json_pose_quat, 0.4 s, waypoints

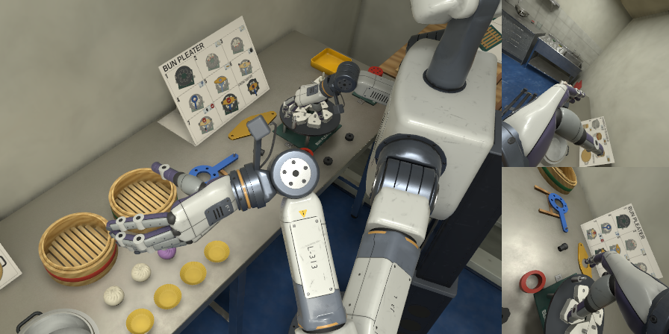R 371 -374 147, 6 -23 -97, 96 27 0, 96, tips 15 -12 123, 24 105 124, 6 106 126, -10 40 66, -21 39 59. L 438 474 667, 98 -4 -22, -3 -100 4, 96, tips 15 12 123, 21 -106 124, 4 -106 125, -13 -107 122, -28 -104 102. Base. Camera 158 839 1220, 20 -64 -74, -94 -35 4
{"right": {"position": [0.371, -0.374, 0.147], "rotation": [0.095, 0.601, 0.790, -0.074], "gripper": 0.096, "thumb": [0.015, -0.012, 0.123], "index": [0.024, 0.105, 0.124], "middle": [0.006, 0.106, 0.126], "ring": [-0.010, 0.040, 0.066], "little": [-0.021, 0.039, 0.059]}, "left": {"position": [0.438, 0.474, 0.667], "rotation": [0.025, 0.781, 0.002, 0.624], "gripper": 0.096, "thumb": [0.015, 0.012, 0.123], "index": [0.021, -0.106, 0.124], "middle": [0.004, -0.106, 0.125], "ring": [-0.013, -0.107, 0.122], "little": [-0.028, -0.104, 0.102]}, "base": [0.000, 0.000, 0.000]}

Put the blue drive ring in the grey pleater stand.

{"right": {"position": [0.408, -0.329, 0.159], "rotation": [0.079, 0.599, 0.795, -0.058], "gripper": 0.062, "thumb": [0.015, 0.010, 0.124], "index": [0.023, 0.084, 0.126], "middle": [0.006, 0.083, 0.126]}}
